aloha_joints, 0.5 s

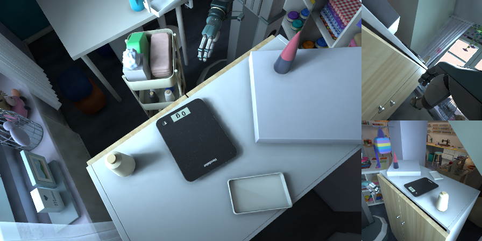R joints -30 77 141 -111 1, 366 197 1057, 50 31 -81, 70 40 59, 43, tips 15 18 125, 21 75 126, 4 76 125. Torso joints 936. Camera 685 659 1760, -11 -38 -92, -83 54 -12
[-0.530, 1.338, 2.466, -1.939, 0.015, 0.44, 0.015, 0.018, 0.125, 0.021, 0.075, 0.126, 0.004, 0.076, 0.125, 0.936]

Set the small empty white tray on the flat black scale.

[-0.547, 0.966, 2.496, -1.663, -0.048, 0.34, 0.015, 0.021, 0.124, 0.021, 0.071, 0.126, 0.004, 0.071, 0.125, 0.936]
